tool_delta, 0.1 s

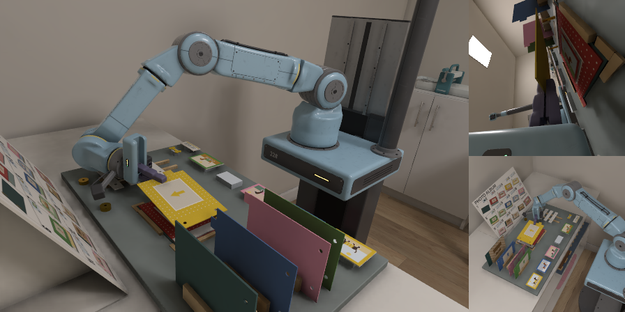R -135 338 601, 87 11 -48, -8 99 9, 0. Base. Camera 410, 3 41 91, 100 -6 0

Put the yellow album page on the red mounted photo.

R499502501500500500499
